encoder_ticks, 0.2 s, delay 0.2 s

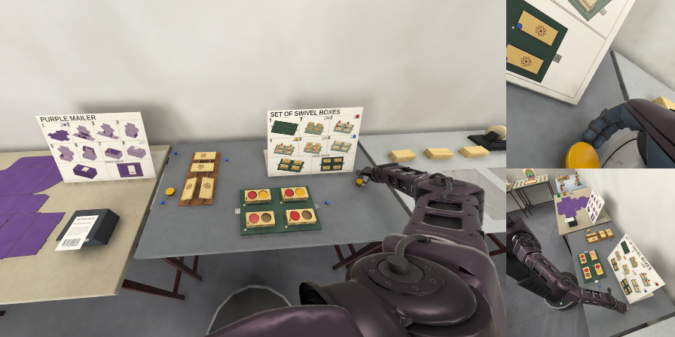R joints 41 72 -80 45 86 -18 31, 395 -651 19, 0 0 -100, 70 -71 0, 45, tips 13 10 105, 20 68 105, 5 68 105, -8 34 55, -18 33 50. Torso joints 707. Base. Camera 124 -30 645, 62 -22 -76, -33 -94 0
2509,2863,1134,2563,3023,1841,2398,45,13,10,105,20,68,105,5,68,105,-8,34,55,-18,33,50,707,0,0,2048

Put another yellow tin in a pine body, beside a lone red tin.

2510,2864,1134,2563,3022,1841,2398,34,13,17,105,20,63,105,5,63,105,-8,34,55,-18,32,50,707,0,0,2048
